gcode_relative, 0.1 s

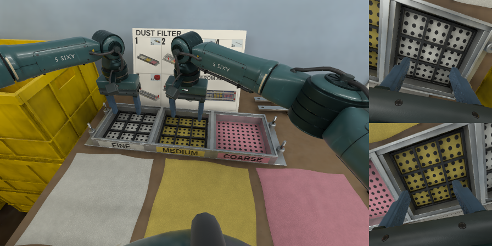R 545 44 95, 0 0 -100, 10 100 0, 73. L 553 243 91, 0 0 -100, -3 100 0, 68. Base. Head 6 43. Camera 112 8 464, 73 7 -68, 10 -100 0

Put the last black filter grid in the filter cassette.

T1 G91 G1 X-5.0 Y-12.4 Z2.7 A0.1 B0.0 C-1.8 S73.4
T2 G91 G1 X-6.2 Y-2.8 Z5.8 A0.0 B0.0 C2.1 S66.1
